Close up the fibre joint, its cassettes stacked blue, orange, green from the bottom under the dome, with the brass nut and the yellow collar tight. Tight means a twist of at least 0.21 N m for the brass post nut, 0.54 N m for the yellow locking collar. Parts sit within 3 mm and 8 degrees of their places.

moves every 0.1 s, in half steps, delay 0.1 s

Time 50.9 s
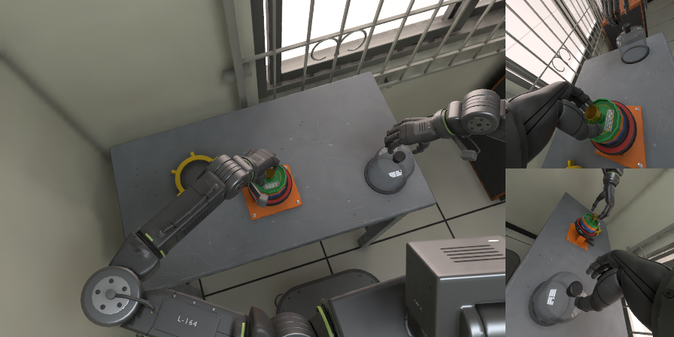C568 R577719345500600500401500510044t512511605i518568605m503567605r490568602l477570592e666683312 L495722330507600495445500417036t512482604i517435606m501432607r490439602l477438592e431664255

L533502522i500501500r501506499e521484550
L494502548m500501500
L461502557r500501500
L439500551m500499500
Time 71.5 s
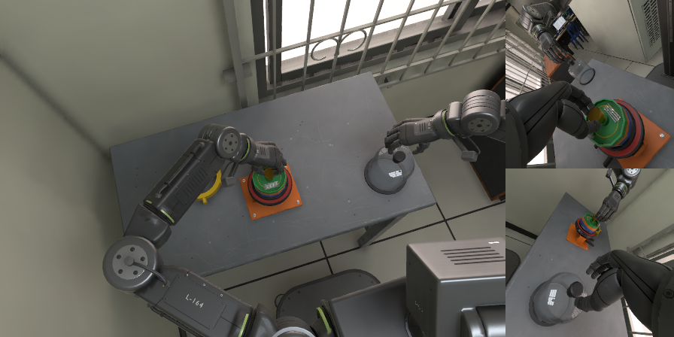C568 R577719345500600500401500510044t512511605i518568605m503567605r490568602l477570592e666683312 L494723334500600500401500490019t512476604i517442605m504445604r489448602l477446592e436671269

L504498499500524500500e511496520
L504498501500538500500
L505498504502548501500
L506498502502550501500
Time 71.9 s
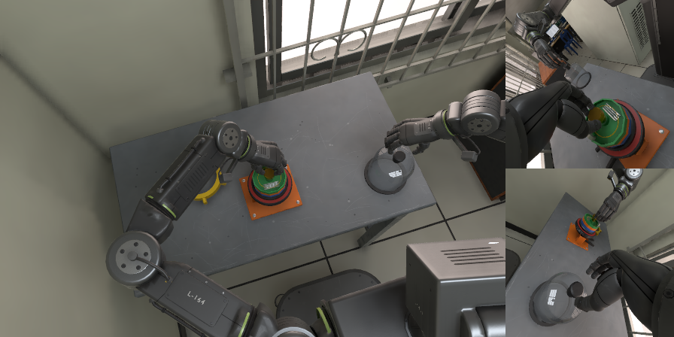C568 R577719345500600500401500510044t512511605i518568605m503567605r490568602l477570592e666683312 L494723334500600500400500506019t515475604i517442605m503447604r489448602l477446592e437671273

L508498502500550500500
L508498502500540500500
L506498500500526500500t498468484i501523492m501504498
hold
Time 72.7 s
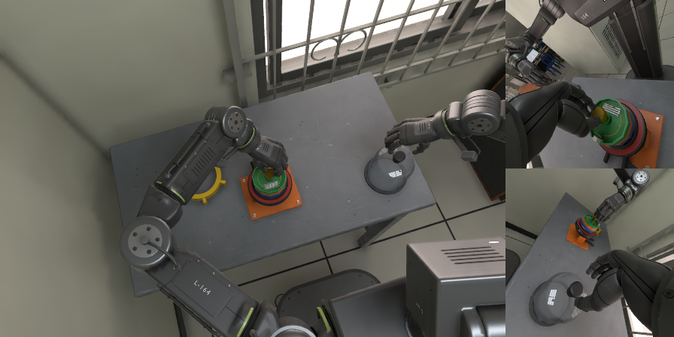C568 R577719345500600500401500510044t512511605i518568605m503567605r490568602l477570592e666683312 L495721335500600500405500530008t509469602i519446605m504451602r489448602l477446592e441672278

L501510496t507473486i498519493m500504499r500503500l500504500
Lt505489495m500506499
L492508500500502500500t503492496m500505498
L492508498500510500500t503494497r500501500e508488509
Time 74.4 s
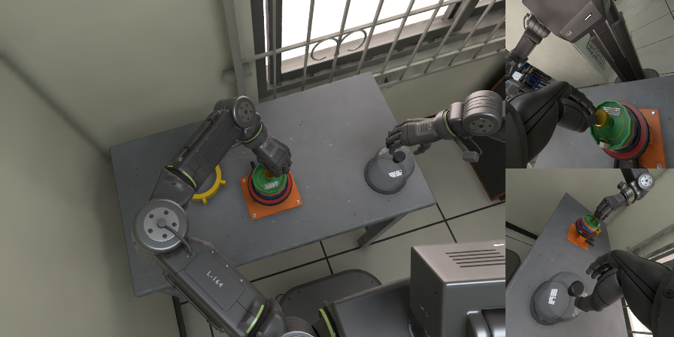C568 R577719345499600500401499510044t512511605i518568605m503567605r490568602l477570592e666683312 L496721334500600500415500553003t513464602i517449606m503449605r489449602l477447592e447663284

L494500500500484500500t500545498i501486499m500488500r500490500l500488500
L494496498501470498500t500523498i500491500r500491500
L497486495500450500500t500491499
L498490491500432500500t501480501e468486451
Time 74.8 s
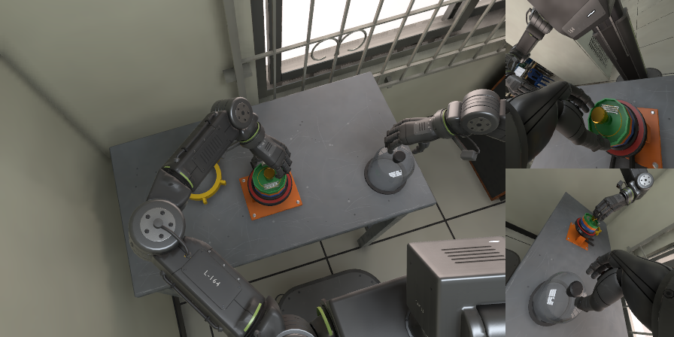C568 R577719345500600500401500510044t512511605i518568605m503567605r490568602l477570592e666683312 L495721335500600500412500547057t513507603i518437605m503437605r489439602l477435592e446663282

L498498493500422500500t501482501e464492444
L495504494500418500500t500490500e463502441
L495510496501428498500t499496500
L497512497501444498500
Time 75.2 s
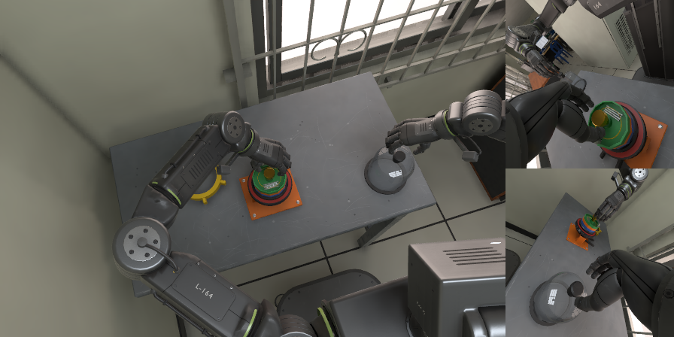C568 R577719345500600500401500510044t512511605i518568605m503567605r490568602l477570592e666683312 L495721334499600499400499503037t514486604i518436605m503436605r489436602l477435592e439662272

L499512496501466498500
L501508496
L501506498502494501500
hold
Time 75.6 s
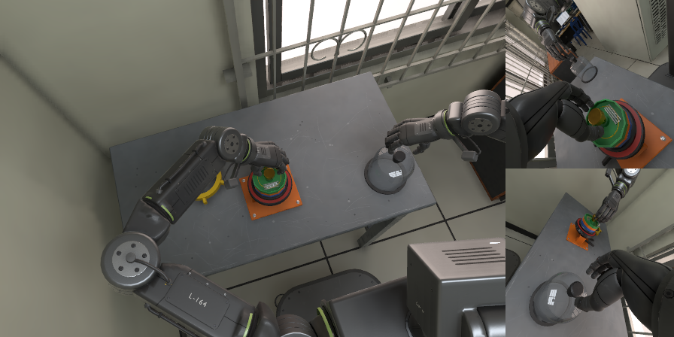C568 R577719345500600500401500510044t512511605i518568605m503567605r490568602l477570592e666683312 L494723333500600499401500484037t513485604i518436605m503436605r489436602l477435592e437663269

hold
L499500498500500500500
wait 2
L501498498t500495500i500505500m500505500r500505500l500505500
Lt500489500i500511500m500511500r500511500l500510500
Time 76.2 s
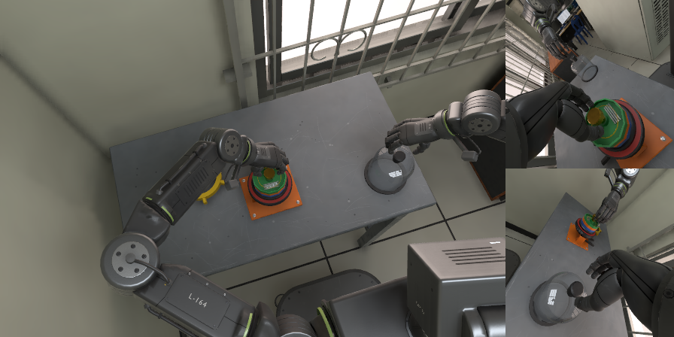C568 R577719345500600500401500510044t512511605i518568605m503567605r490568602l477570592e666683312 L494723334500600500402500483037t513485604i518436605m503436605r489436602l477435592e437663269

Lt500489500i500511500m500511500r500511500l500511500
Lt500492498i500504499m500502499r500505500l500505500
Lt502479493i499510496m500501498r500501500
Lt504467485i499517494m500504497
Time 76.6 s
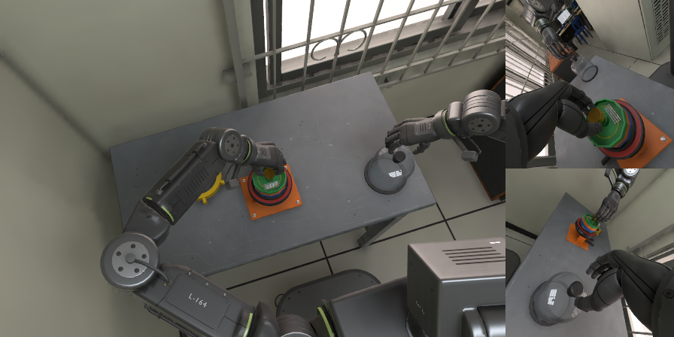C568 R577719345500600500401500510044t512511605i518568605m503567605r490568602l477570592e666683312 L494723334500600500402500483023t513479605i518443606m503445605r489446602l477445592e437663269

Lt504466484i499518493m500506497
Lt505466484i499521493m500508498r500502500l500502500
Li499523492m501509498r500503500l500503500
hold
L504498499500510500500
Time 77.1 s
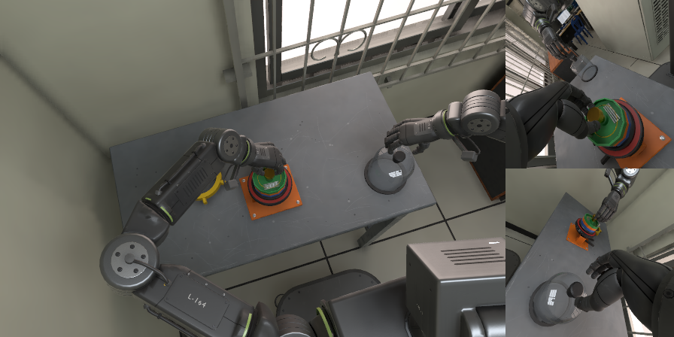C568 R577719345500600500401500510044t512511605i518568605m503567605r490568602l477570592e666683312 L494723333500600500401500483019t511476604i517442605m503446604r489447602l476445592e437663269

L502498499500528500500
L504500499500544500500
L504500499500556500500e521508542
L506500500500558500500
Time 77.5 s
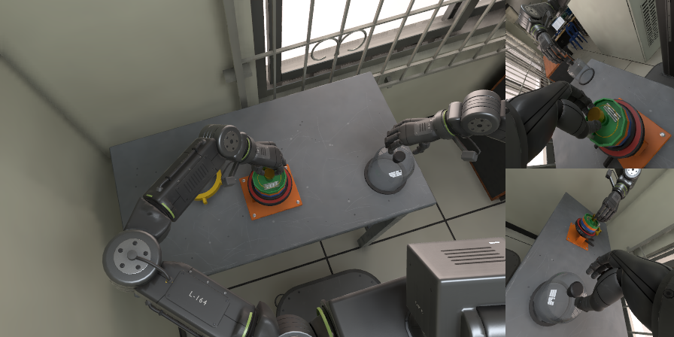C568 R577719345500600500401500510044t512511605i518568605m503567605r490568602l477570592e666683312 L494723334500600500400500494019t514476604i517443605m504447604r489449602l476447592e438664271

L506498500500558500500
L505498497500548500500
Lt498466483m500505497
hold
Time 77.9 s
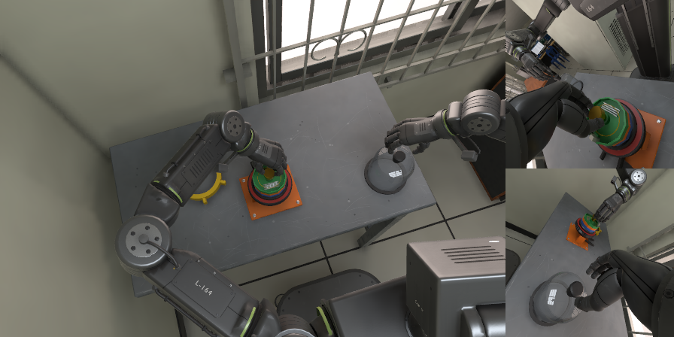C568 R577719345500600500401500510044t512511605i518568605m503567605r490568602l477570592e666683312 L494723335500600500404500527017t520475604i516442605m504449604r489449602l476447592e442666278

Lt494467484i501523491m500504498
hold
hold
R501514496 L504498495500504500500t496482494i500512497m500502499
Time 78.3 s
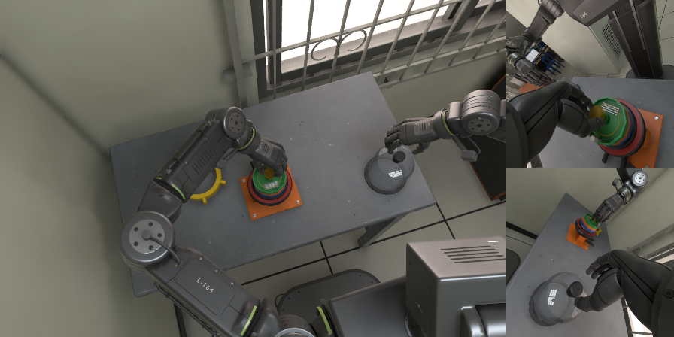C568 R577719345500600500401500510044t512511605i518568605m503567605r490568602l477570592e667683312 L494723334500600500404500530017t520475604i518442605m503450603r489449602l476447592e442666278

R501530496498498499500t500503500i500497500m500497500r500497500l500497500 L504498495500506500500t501500500i499500500m500499500
R501540496t500504500i500498500m500499500 Lt500501500i499499500r500499500l500499500
R501542498t501510499i500495500m500497500 L503494497500506500500t500501500i499498500m500498500r500498500l500498500
R499536498t500502500i500499500m500499500 L501470496t499500500i499498500m500498500r500497500l500497500
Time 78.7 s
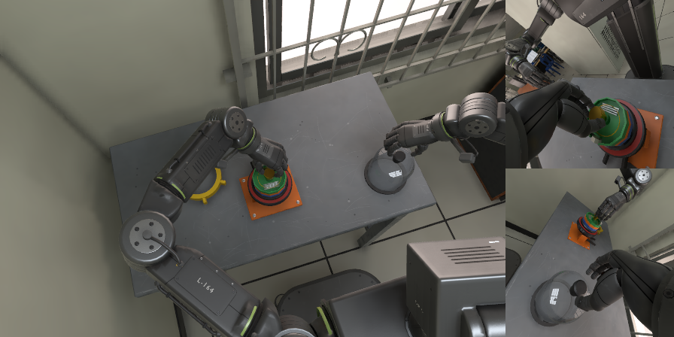C568 R577724345500600499400500509040t513513605i518566605m503566605r490566602l477567592e666684312 L495723334500600500405500532022t521479604i517441606m503448604r489448602l476447592e442666279

R499530498t500507499i500495499m500497499r500494500l500494500 L496444499500500500500t499501499i499497500m500497500r500496500l500496500
R499520498t499500500i500498500m500498500r500498500l500498500 L484420499498482501500t497508500i500492500m500490501r500490500l500489500e497462480
Rt500506500i500492500m500493500r500493500l500493500 L462414502496460501500t495503500i501498500m500495501r500494500l500494500
Rt500508500i500490500m500489500r500495500l500495500 L430434505494438500500t494507500i501495499m501491501r500491500l500491500
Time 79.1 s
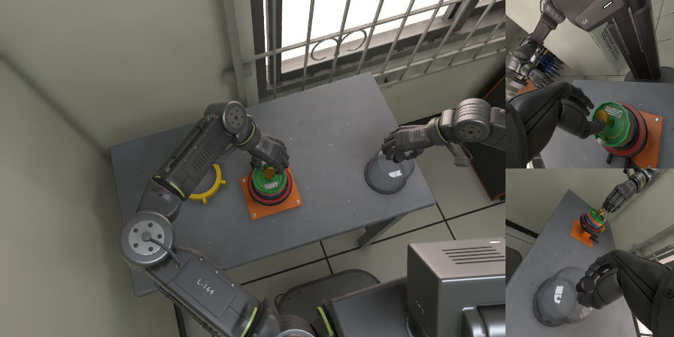C568 R577728345500600499400500509031t513519604i517562605m504563605r490562602l477563592e666685312 L494714334500600500404500528031t519482604i516436606m503442604r489441602l476439592e442661276

Rt500502500i500499500m500499500 L400462507492422500500t495509500i501492500m501489501r500489500l501489499
R499500498t501507498i500498499m500501499 L383494508492412500500t497515500i501485500m501483501r500486500l501487499e461502424
Rt501514496i500495498m500501499r500499500 L379516507490406499500t499517500i501482500m500481500r500483500l501487497
Rt502516495i500492498m500498499 L386532507492404498500t499518499i500482498m500481500r500484500l500488496
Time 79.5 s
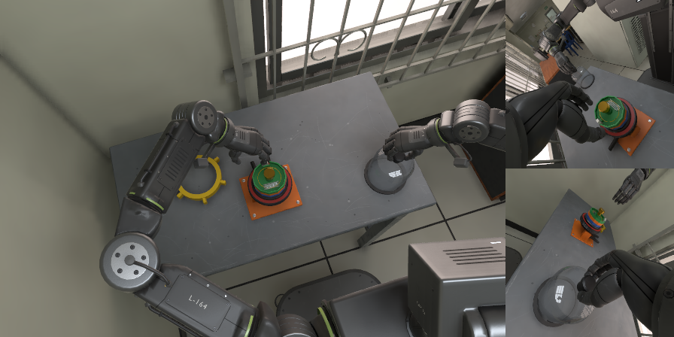C568 R577729345500600499400500509024t513522604i518559605m503559605r490557602l477558592e666686312 L478709336501600495401500486055t513493604i517425606m504428606r489428602l477425592e435661264

Rt501515496i500490498m500496500r500498500l500498500 L392542506493402496500t500518497i500483495m500482498r500481498l500488494
R501496498i499489497m500495499r500497500l500497500 L396548505493402496500t500517494i500485493m500483495r500483496l500486492
R499488498 L401554505493402496500i500491495r500487495
R493468496t501514496i499488497m500495499r500498500l500498500 L403560503493402494500i500496498m500494497
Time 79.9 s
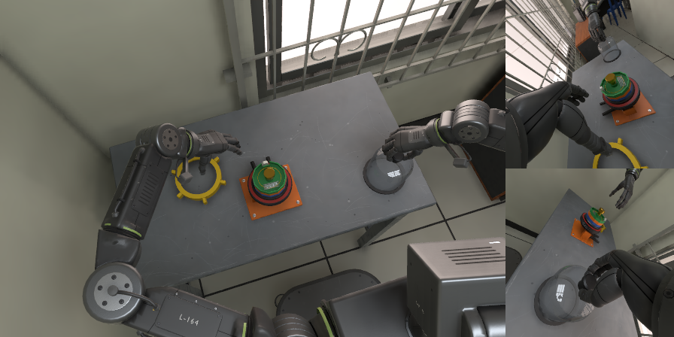C568 R577729345500600499400500509022t513524604i518558605m503559605r490555602l476556592e666686312 L461715337507599492423500436081t513515601i518404601m504406603r489406600l477411585e431665253

R481446494 L407566504496402493500e483538449
R455422491t501512497i500490498 L410574503498402493500l499497498e486542456
R427406487t501511497i500491498m500496499 L410580503498402493500e488544461
R404400485t502513497 L410590503500402494500e491542473
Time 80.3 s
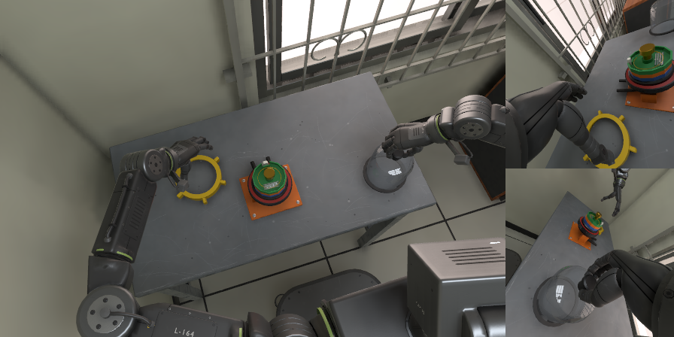C568 R574722344500600499400500509022t512524604i518558605m503558605r490553602l476555592e665684314 L448725338514599494461500408081t513518599i518402600m504402601r489402597l477407582e429670247

R390400483t502515495i499490497 L413598504502406492500e494540484
R385406481t502516495i499489497m501495498 L429598502502420494500e497536497
R381410480t502517495i499488497m501494498r500499500l500499500 L446586501504438495500
R379414480t502516495e381448568 L467558499502462499500
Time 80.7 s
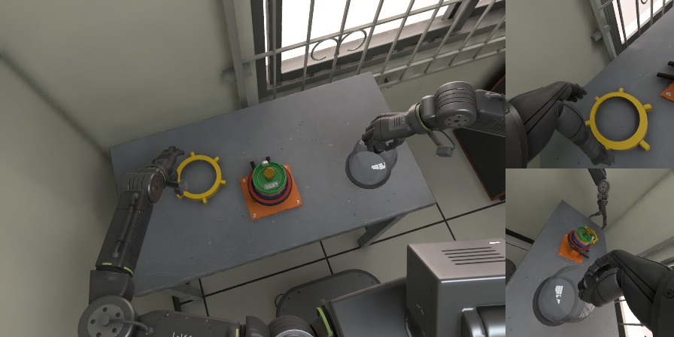C568 R555705342500600499400501509021t513524604i518558605m503558605r490553602l476555592e647678331 L432741339520598503518499402081t513518599i518403600m504402601r489402597l476405581e427677243

R378418477e378440556
R374424476e373426543 L496512499
R371430477e375426530 L501502498
R367440478e369434521
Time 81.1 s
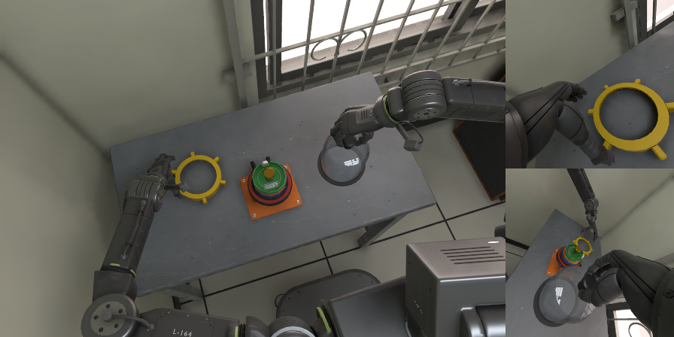C568 R535692339501600499400501509021t513524604i518558605m504558605r490552602l476554592e626667339 L429747339520598506529500404081t513518599i518403600m504402601r489402597l476405581e427678244

R363450477 L502498499500500500500
R359466476
R359482476
R373504480
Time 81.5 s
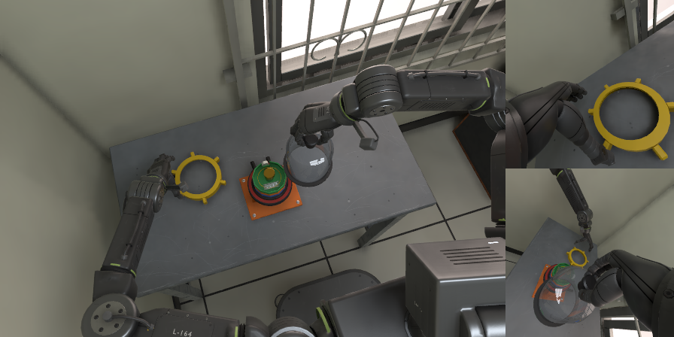C568 R512684335501600499400501509021t513524604i518558605m504558605r490552602l476554592e604660340 L429747339520598506529500404081t513518599i518403600m504402601r489402597l476405581e427678244

R392520484
R429522488
Re466500494
hold
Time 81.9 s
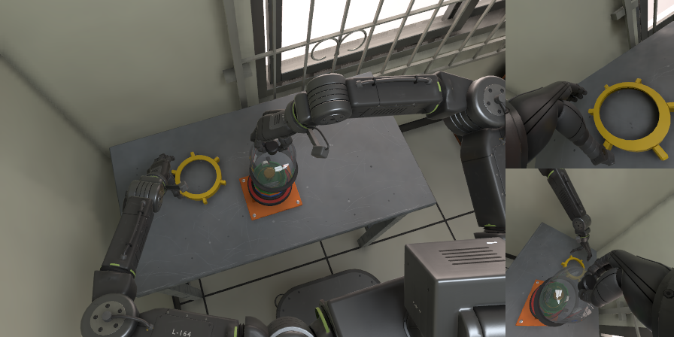C568 R495687333501600499400501509021t513524604i518558605m504558605r490552602l476554592e590660339 L429747339520598506529500404081t513518599i518403600m504402601r489402597l476405581e427678244

hold
hold
R502498501502500501500
hold
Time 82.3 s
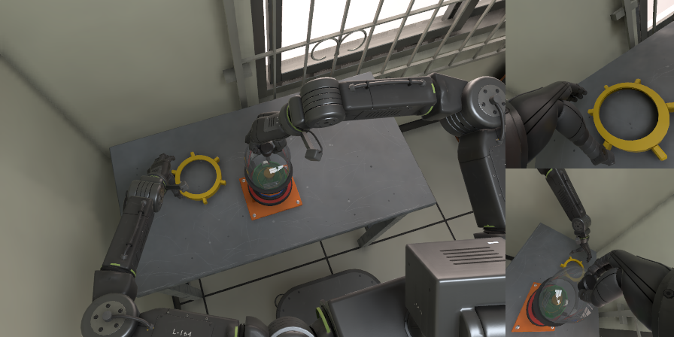C568 R494687333500600499400500509021t513524604i518558605m504558605r490552602l476554592e590660339 L429747339520598506529500404081t513518599i518403600m504402601r489402597l476405581e427678244

hold
hold
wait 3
R507496498 L504498499
hold
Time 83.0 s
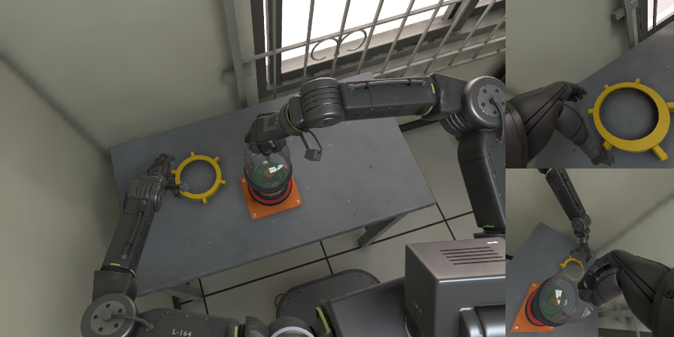C568 R494687333500600500400500509021t513524604i518558605m504558605r490552602l476554592e590660339 L429747339520598506529500404081t513518599i518403600m504402601r489402597l476405581e427678244

hold
hold
hold
R505510497499500502500
R507526498
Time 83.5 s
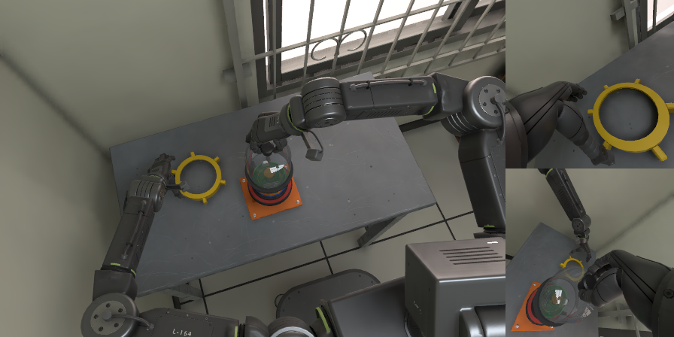C568 R494687333500600500400500509021t513524604i518558605m504558605r490552602l476554592e591660339 L429747340520598506529500404081t513518599i518403600m504402601r489402597l476405581e427678244

R509544498
R507558498499500502500
R505566497
R503568497
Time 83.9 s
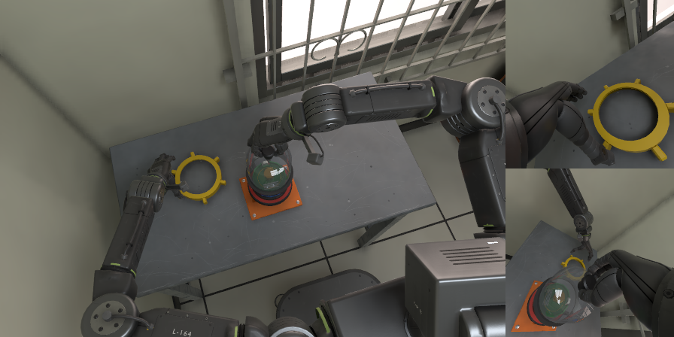C568 R495695333499600500400499509021t513524604i518558605m504558605r490552602l476554592e592664340 L429747340520598506529500404081t513518599i518403600m504402601r489402597l476405581e427678244

R502560499
R502550499
R502538499
R503530497
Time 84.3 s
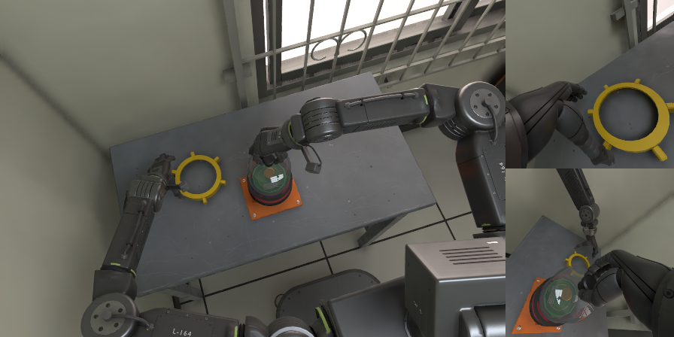C568 R495704333499600499400499509021t513524604i518558605m504558605r490552602l476554592e593669341 L429747340520598506529500404081t513518599i518403600m504402601r489402597l476405581e427678244

R502524499
R504518499t503516496m500493498
R504512499
hold
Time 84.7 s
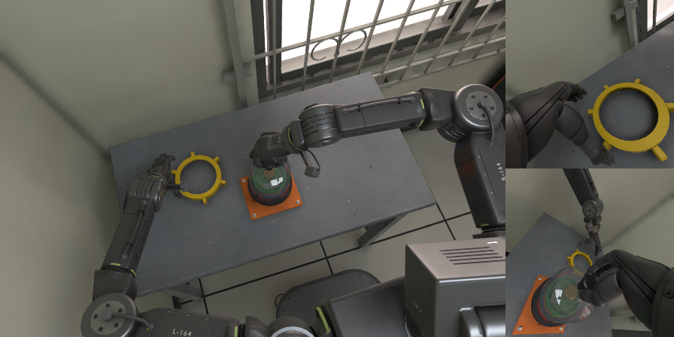C568 R495709333499600499400499509021t513524604i518557605m504558605r490552602l476554592e593671342 L429747340520598506529500404081t513518599i518403600m504402601r489402597l476405581e427678244

hold
hold
R502502499498502499500t501508498i500494499m500497499 L502514499
R502500499498504499500t499500500i501500500m500499500 L502530499t500498501i500503501m500503501r500503502l500502502
R502500499500506500500t500499500i500501500m500501500r500501500l500501500e496494499 L503540497t500497502i500505502m500502501
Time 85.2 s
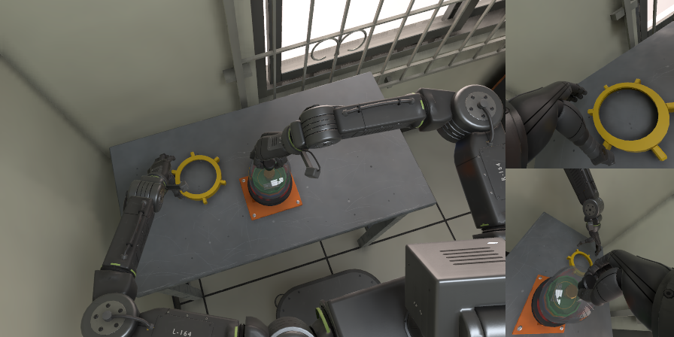C568 R495709333499600499400499510021t514524605i518558606m503558605r490552602l476554592e593672342 L429748340520598506529500404081t513518599i518403600m504402601r489402597l476405581e428679245

R502496499t500498500i500502500m500502500r500502500l500502500e501486498 L502542499t500488504i500509503m500504501
R502472499t500498500i499502500m500503500r500503500l500503500e497482497 L502534499t500498501i500501500m499500500
R506448500t500497500i500503500m500503500r500504500l500504500e501474496 L502528499t500492502i500503501m500503500r500505503l500505503
R521434506t499490500i500508500m500508500r500511500l500512500 L502518499t500505498i500497499m500501501r500503501l500506504
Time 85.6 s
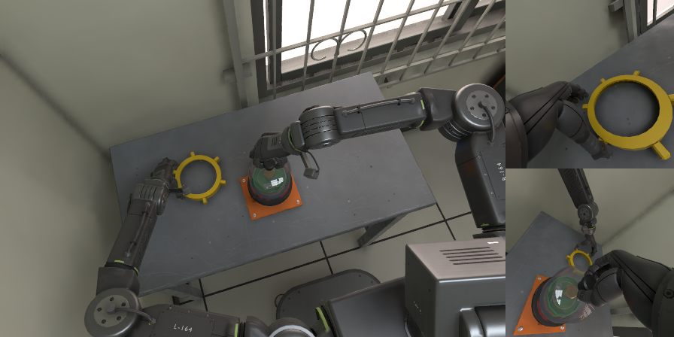C568 R495707333499600499401499512027t514521605i518560606m503560605r490555602l476556592e593669341 L429755340520598506529500404081t513512601i517409602m503405602r489405599l476407582e428680247

R546436515500496500500t499489500i500509500m500508500r500511500 Lt500499502i500503503m500506504r500508502l500506504
R582458532500492500500t499492500i500506500m500505500r500511500l501509500 Lt500495503i500496499m500509504l500505503
R616480546500490500500i500502500l501505500 Lt500492503i500497498m500511502r500507501l500502501
R638502556500488500500r500503500e629528502 Lt500495501i500506502m500502500r500503501l500501501
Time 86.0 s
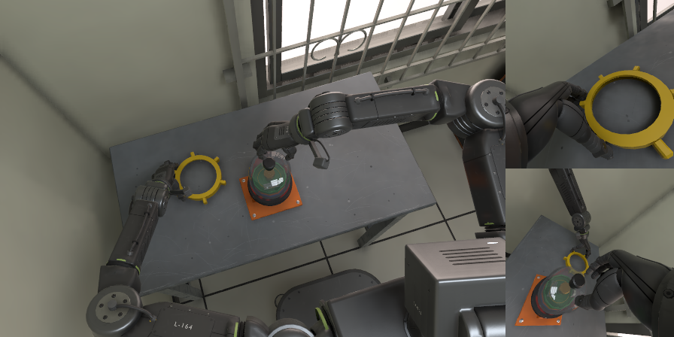C568 R503698336499600500400499510044t513511605i518568606m503568605r490567602l477568592e603667342 L429757339520598506529500404081t513510603i517407603m503412605r489412602l476414587e428681247

R647516559501486498500e635534493 Lt500484503i500514505m500503501r500503500l500502501
R651528560499484498500e632540484 L502498499t500471503i500519505m500506501r500502500
R649534560499482498500e626546476 Lt501468502i500514503m500508501
R649538560499482498500e620546468 L501496498t501466501i501516503m499514500r500502500l500502501
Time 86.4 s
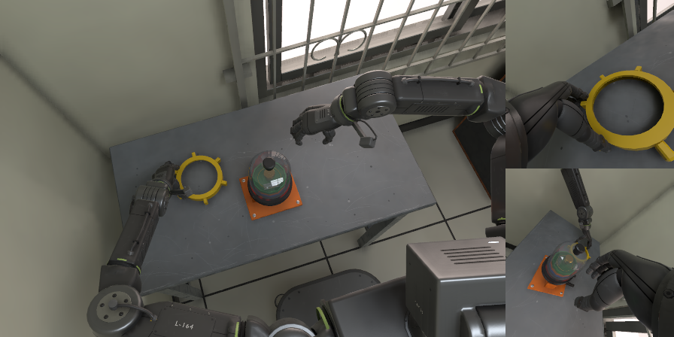C568 R523700345499600500400499503044t512511605i518568606m503568605r490568602l477570592e620671341 L429757340520598506529500404079t513505605i517414605m504413606r489416602l476416588e428681247

R649542562501482498500e614540460 L502490499t501468501m499516500r500504500l500503502
R649544562501484498500 L502468499m498517500
R645544559501486498500 L502442499
R633540553501488498500 L505412497502504501500
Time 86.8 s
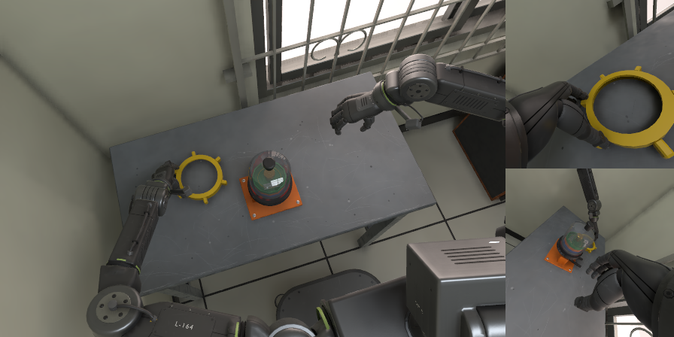C568 R549707356499600500400499493044t512511605i518568606m503568605r490568602l477570592e642680333 L429755340520598506529500404077t513503605i516415605m505412605r490420602l476420590e428680246

R611534542 L511392497500508500500
R573522527501494498500 L518380497500512500500
L524376496500514500500
R515504504 L530376496500514500500
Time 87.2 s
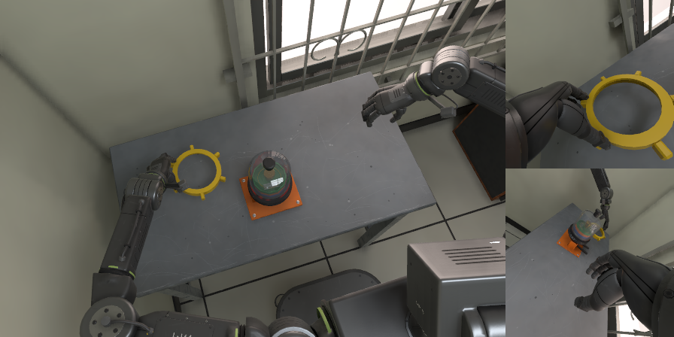C568 R566712362499600500401499488044t512511605i518568606m503568605r490568602l477570592e650682328 L431738339520598505525500403077t513503605i516415606m505412605r490420602l477421590e427676241

L537378494500516500500
R502500499 L548380493500516500500t500469500i503514502e503468497
L556384493500516500500
L565390492499516498500
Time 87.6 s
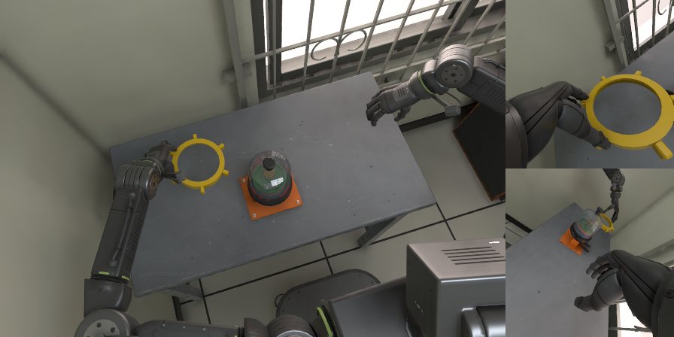C568 R566713363500600500401500488044t512511605i518568606m503568605r490568602l477570592e650683328 L437719339520598504517501402077t513503605i516415605m505412605r490420602l477421590e427672239

L574396490499518498500
L584404489499518498500
L595414490500518500500
L605428489500516500500
